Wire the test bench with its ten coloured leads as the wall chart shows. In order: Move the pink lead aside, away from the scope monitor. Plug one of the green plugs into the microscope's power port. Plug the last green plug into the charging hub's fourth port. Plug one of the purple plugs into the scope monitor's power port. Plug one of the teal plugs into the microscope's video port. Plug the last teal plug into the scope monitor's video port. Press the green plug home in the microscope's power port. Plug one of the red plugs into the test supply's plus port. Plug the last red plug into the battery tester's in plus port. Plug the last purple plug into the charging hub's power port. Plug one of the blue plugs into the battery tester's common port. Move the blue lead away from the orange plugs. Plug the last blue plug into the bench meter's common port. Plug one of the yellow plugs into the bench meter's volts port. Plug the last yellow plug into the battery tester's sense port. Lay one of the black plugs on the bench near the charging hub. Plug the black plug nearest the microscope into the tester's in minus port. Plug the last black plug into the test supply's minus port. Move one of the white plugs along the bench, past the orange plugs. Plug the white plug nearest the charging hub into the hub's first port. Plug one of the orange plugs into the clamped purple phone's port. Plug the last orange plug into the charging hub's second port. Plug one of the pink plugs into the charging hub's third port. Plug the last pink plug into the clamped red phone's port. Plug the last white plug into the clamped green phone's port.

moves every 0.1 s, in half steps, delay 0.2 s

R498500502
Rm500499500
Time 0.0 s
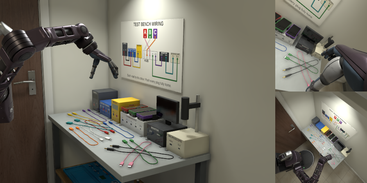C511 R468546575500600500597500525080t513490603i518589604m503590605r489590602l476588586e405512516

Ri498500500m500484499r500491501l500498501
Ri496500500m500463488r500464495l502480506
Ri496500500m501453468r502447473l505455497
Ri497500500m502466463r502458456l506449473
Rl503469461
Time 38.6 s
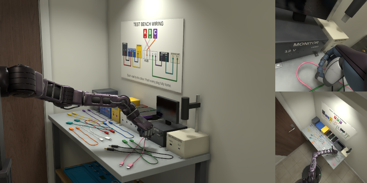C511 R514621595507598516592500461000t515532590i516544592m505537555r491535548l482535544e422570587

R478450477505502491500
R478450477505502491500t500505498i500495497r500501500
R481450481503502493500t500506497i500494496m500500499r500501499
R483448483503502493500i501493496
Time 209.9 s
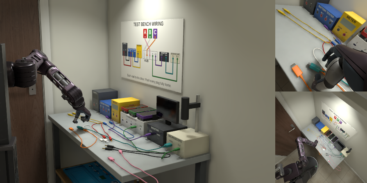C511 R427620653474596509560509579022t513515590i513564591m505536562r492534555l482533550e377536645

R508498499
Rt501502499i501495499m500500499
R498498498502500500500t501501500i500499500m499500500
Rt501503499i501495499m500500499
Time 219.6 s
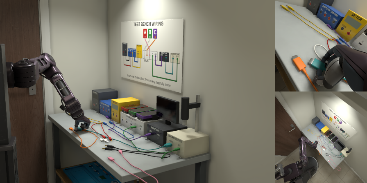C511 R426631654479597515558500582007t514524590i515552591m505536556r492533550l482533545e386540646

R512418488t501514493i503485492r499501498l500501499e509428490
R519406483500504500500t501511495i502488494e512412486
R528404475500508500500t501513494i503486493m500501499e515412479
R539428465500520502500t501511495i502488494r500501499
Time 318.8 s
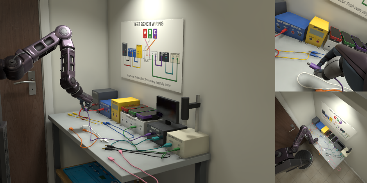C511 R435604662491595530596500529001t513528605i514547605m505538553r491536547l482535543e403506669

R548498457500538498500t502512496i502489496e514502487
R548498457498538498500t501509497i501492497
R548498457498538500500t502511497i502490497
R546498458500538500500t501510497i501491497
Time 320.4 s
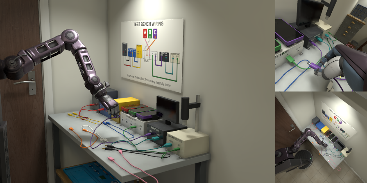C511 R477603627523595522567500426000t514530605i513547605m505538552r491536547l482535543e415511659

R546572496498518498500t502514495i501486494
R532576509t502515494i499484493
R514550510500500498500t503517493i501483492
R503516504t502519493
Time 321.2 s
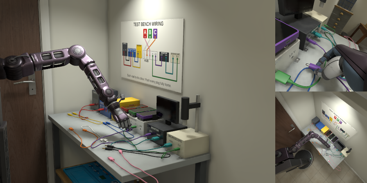C511 R490619624527595516551500414000t514530605i517547605m505538552r491536547l482535543e423530657

hold
R498498502i501492497
hold
hold
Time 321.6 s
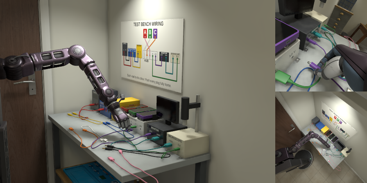C511 R490619624527595516551500414001t515529605i513548605m505538553r491536547l482535543e423530657

hold
R514502510500496500500
R528506520500490500500
R530506519498490502500
R523504514498492500500
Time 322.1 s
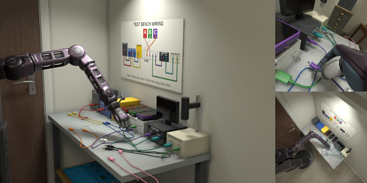C511 R492619625527595516552500414001t515529605i513548605m505538553r491536547l482535543e423531657

R512500508500496500500
hold
hold
hold
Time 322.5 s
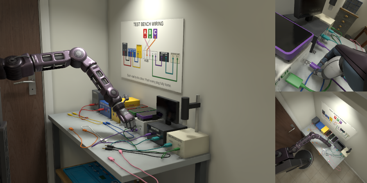C511 R497621628525595517556500417001t515529605i513548605m505538553r491536547l482535543e425533655

R505498505500498500500
R512498510500496500500
R514498510500496500500
R509498507
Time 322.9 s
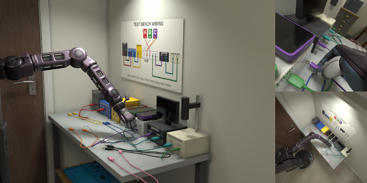C511 R498620629525595518557500418001t515529605i513548605m505538553r491536547l482535543e425533654

R505498503500498500500
R500498502
Rt501511496i502490496
Rt501513496i502488496
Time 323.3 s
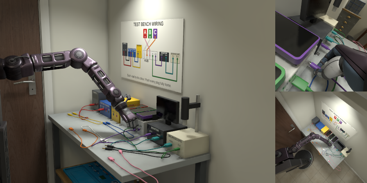C511 R500620630524595518558500419001t514529605i513548605m505538553r491536547l482535543e426534653

R498498502t501515495i502487495
R498498502500502500500t502519493i504482492
R501498504500506500500t502521491i504479490
R503498506500510500500
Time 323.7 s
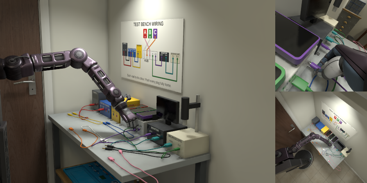C511 R500620630524595518559501419001t514529605i513548605m505538553r491536547l482535543e426534653

R503498506500512498500
R501500506500508498500t503520492
R501500506500504500500
hold
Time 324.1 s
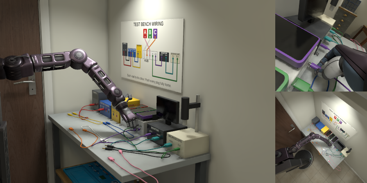C511 R500620630526595516553500415000t513530604i514548605m505538553r491536547l482535543e425535654

hold
R503498506
R507498507
R508498509
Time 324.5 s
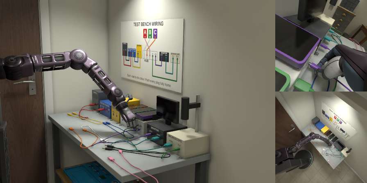C511 R500620630525595516552500414000t513530604i514548605m505538553r491536547l482535543e425536654

R508500509
R506500509
Rt507520492m500500499
hold
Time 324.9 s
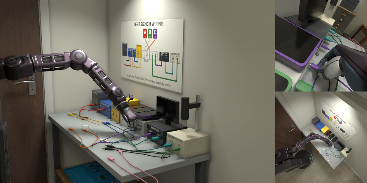C511 R501620630525596515552500414000t511530604i513548605m505538553r491536547l482535543e426536653

hold
R501498504t507524489i505476487
R498498500t506519492i504481491
Rt501507498i501493498
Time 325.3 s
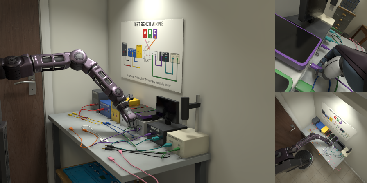C511 R501620630525596515552500414000t512530604i513548605m505538552r491536547l482535543e426536653

Rt499499500i500501500
Rt500497500i500503500
Rt500495500i500505500
hold
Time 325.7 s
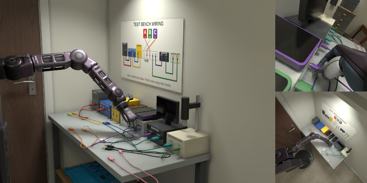C511 R501620630525595516552500415001t512529605i513549606m505538552r491536547l482535543e426536653

R496498499m500500502r500500501l500500501
Rm500498503r500500503l500499503
Rt501500500m500500505r500499503l500499502
R491500497m500498505r500498505l501499504
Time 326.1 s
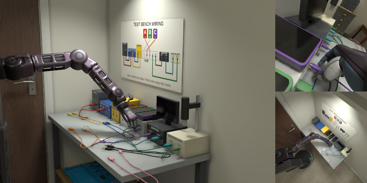C511 R501620630526595516552500415008t512525605i513554605m505538553r491536547l482535543e426536654

R485500494m500500506r500499504l500500503
R481500493500500498500r500500503
R483500495m500501503r500500502l500500501
R489500496l500500501
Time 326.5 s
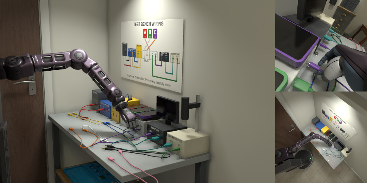C511 R499621630526595516552500415008t512524605i513554606m505536560r491534553l482534548e425535654

Rr500500501
Rr500500501
Rt500505500i500494500m500500501l501499501
hold
Rt500505500i500494500
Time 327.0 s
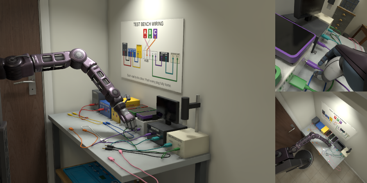C511 R498621629526595516552500415008t512524605i513554606m506536562r491534555l481534549e424535655

Rt500505500i501494500
Rt500505500i501494500
Rt500505500i501494499
Rt500506500i501492498
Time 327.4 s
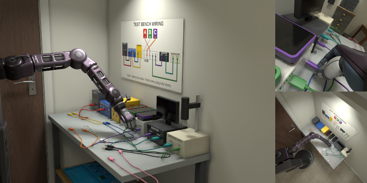C511 R498621629526595516552500415000t513530605i513547606m506536563r491534555l482533550e424535655

R499498504t500507500
R501498506500502498500t500508499
R505496505500506498500t501509497i501492497m500500499
R507496505502510500500t502519493i503482492m500500498r500500498l500501498
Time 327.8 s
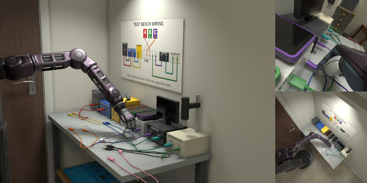C511 R498621629526595516552500415000t512533606i514544606m506536563r491534555l482533550e424535655

R507498507502510500500t504528487i506473486m500500497l501500498
R508500511500508500500t505530485i506471483m500500497r500500498l501500498
R506500511500506498500t505528486m500500497r500500498l501500498
Rm500500497r500500498
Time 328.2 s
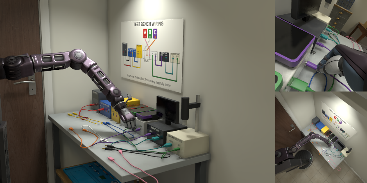C511 R498621629527595515547500412000t511537605i514543605m506537561r491534554l482533549e425536655

Rr500500498l500500498
Rm500500497r500500498l500500498
Rr500500498
R506498513m500500497r500500498l500500498
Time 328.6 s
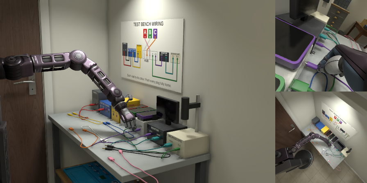C511 R498621629528595513544500410000t509538604i514543605m506537557r492534551l482533546e424537656

R505498515502502500500r500501498l500501498
R507498517m500500498r500501498
R509498519m500501498e497510507
R511498516r500501499l500501499e499510504
R511498518
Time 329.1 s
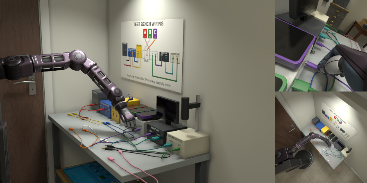C511 R498621629527595513542500409000t509538604i514543605m505537554r492534548l482534543e424537656

hold
R508498513r500501499
hold
hold
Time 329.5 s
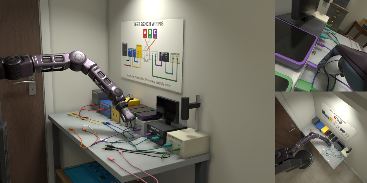C511 R499620630527595513542500409000t509538604i514543605m505538553r492535548l482535542e424538657

hold
R503500506
R498498500500500498500i506472484
R498498500500500500500t506518492i504480490m500499501r500499501l500500501
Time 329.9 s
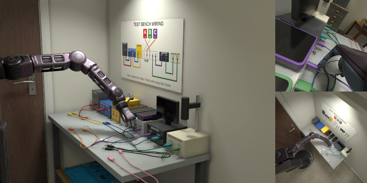C511 R499620630527595513542500409000t509538604i514543605m505538553r492536547l482535542e424538656

Rt504500498i501498497m500498504r500498505l501499504
Rt503488500i498511500m500499507l501497505
Rt503486500i499512500m500500505l500498506
Rt502486500i498512500m500500502r500500502
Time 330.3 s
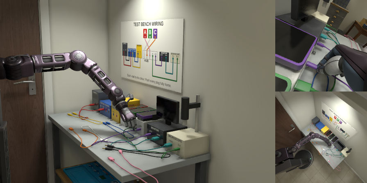C511 R499620630527595513542500409000t510537605i514544605m505537555r492535549l482535544e424537657

Rt501493500i499511500m500500502r500500502
Rt500498500i499504500
Rt500501500i500499500r500500502
Ri500497501m500500502
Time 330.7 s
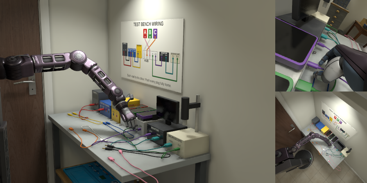C511 R499620630527595513542500409012t513523604i512558605m506537560r492534553l482532549e424537657

Rr500500502
hold
R496496501
R494486499
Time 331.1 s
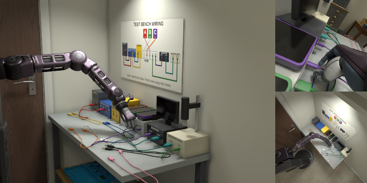C511 R499620630527595513542500409010t513524604i512556606m506537562r492534555l482533550e424537657

R491476495
R485466492500496500500
R478460488500494500500
R464450482500488500500
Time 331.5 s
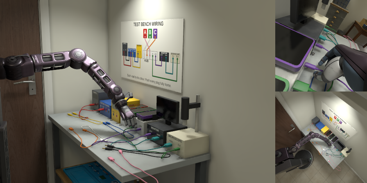C511 R498617629528595513542500409010t513524604i512555606m506537563r492534556l482533550e423535657

R455444475500484500500
R450442470500482500500
R455448471500484500500
R470468481
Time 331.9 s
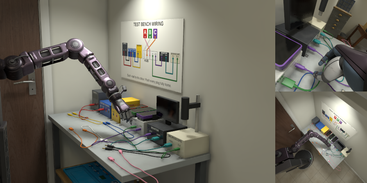C511 R491607625526595516551500414010t513524604i512555606m506537563r492534556l482533550e421522657

R487488494498496500500
hold
hold
R498500500
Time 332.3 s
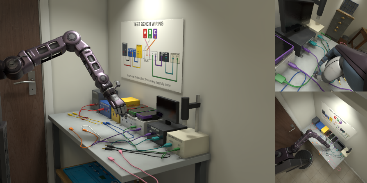C511 R486601622525595517556500417010t513524604i512555606m506537563r492534556l482533550e418513654

R498498502500498500500
R500498512498486498500
R500496535492462499500
R496496561488436498500
R485496592486412498500e487490516
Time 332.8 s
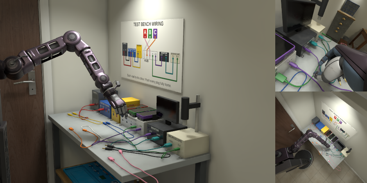C511 R486602623525595517559499419010t513524604i512555606m506537563r492534556l482533550e418513655

R465500615488396500500e483490521
R435506633495386505500e483488519
R409508635501384508500e482488515
R391506622508392511500e484488513
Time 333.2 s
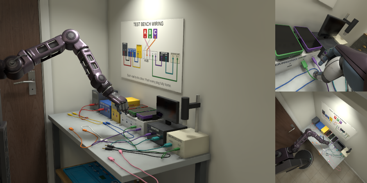C511 R484601637517597519590493456010t513524604i512555606m506537563r492534556l482533550e415510658

R390504596512410512500e488492510
R410500566512434510500e493494507
R443498536508462509500e498498500
R474498515505484505500e502500498
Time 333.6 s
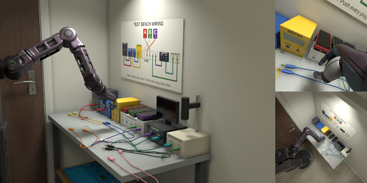C511 R462603665491597525592499538009t513524604i512555606m506537563r492534556l482533550e411508662

hold
hold
hold
R511526506t500493500i500507499
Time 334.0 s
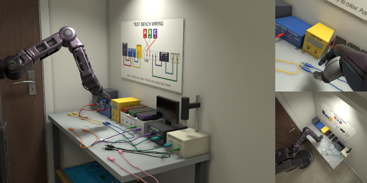C511 R454603670483595526584500553009t513524604i512555606m506537563r492534556l482533550e411507662

R523554514t500487500i500513499
R531570517i500512500
R529564517
R516538510
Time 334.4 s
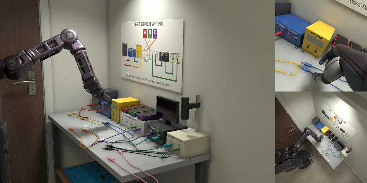C511 R457608671483595526584500554019t513518604i513561605m506537563r492534556l482533550e414512661

R503512504
hold
hold
hold
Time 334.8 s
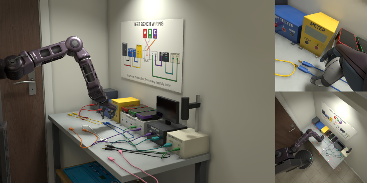C511 R461617673483595526584500553029t513511604i512568605m506537563r492534556l482533550e418519660

R488512500492498512500
R478524502484498525500
R478532502482498525500
R484534501487498518500
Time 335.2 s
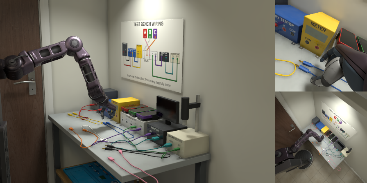C511 R460618673480595524584504554029t513511604i512568605m506537563r492534556l482533550e418519660

R490532500493500509500
R494526499
R490514504
R485504507
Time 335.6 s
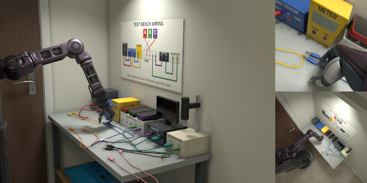C511 R456625673467593515582521553029t513511604i512568605m506537563r492534556l482533550e420523659

R479502510e501496496
R479502510
R479502510
R481500509t500507500i501494500
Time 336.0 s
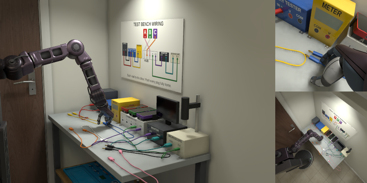C511 R455626674467593515582520553029t513511604i512568605m506537563r492534556l482533550e420523659

R485488507t500512500i501488500
R492472501i500488500
R507464493507500491500t500506499i500494499m500500499r500500499
R518466485513502482500t501515496i502486496m500500497r500500497l501501498
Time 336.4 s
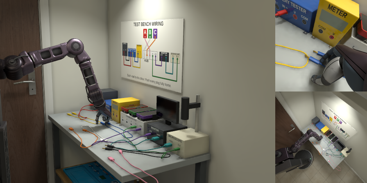C511 R452626676467593515582520553021t513516604i513563605m506537563r492534556l482533550e419521659

R523472482514504475500t502524492i503478492
R524474484514504475500t500498501i500500501m500500501r500500501l500500501
R515484491508504485500t500502500i500498500m499500500r499500500l500500501
R504494497t499489503i498511503m500500502r500500502l500500502
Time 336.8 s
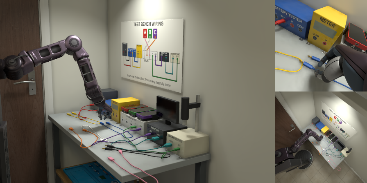C511 R454620674475595521584510553001t513529602i514550603m506537561r492534554l482533549e417518660

Ri499508502m500500501r500500501l500500501
hold
hold
R488512514502500500500
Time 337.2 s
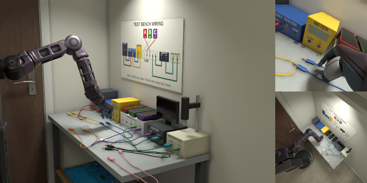C511 R457617673484595526586500552005t513527603i513553605m505537562r492534555l482533550e417518661

R479524530502498500500
R475530533
R480530526
R486530514
